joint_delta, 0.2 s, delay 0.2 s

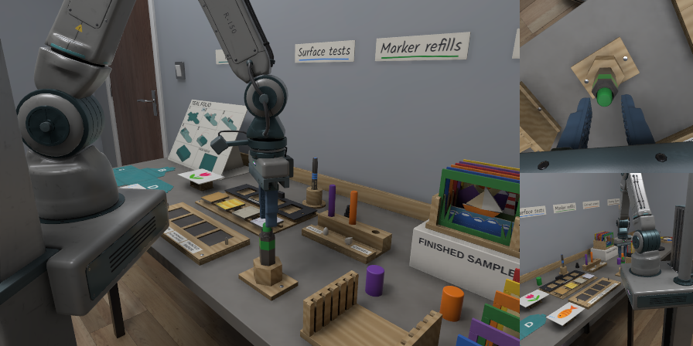R joints 75 22 -7 133 7 25 -21, 118 -353 143, 0 0 -100, 91 41 0, 30. Torso joints 581. Base. Camera -502 -449 422, 94 17 -29, 17 -99 -2

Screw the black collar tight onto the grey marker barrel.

R439529529398470570491508
